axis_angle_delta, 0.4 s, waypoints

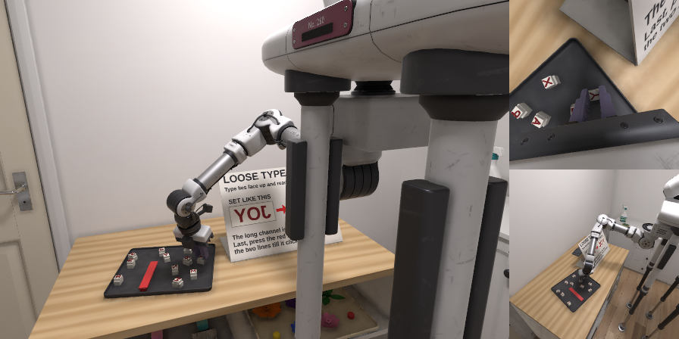R 600 295 834, 29 -24 -93, -65 -76 -1, 19. Base. Camera -359 401 1358, 93 -29 -25, -30 -95 -3

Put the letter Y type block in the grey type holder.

position: 0.0 0.0 0.9; gripper: 0.0
base: 0.0 0.0 0.0
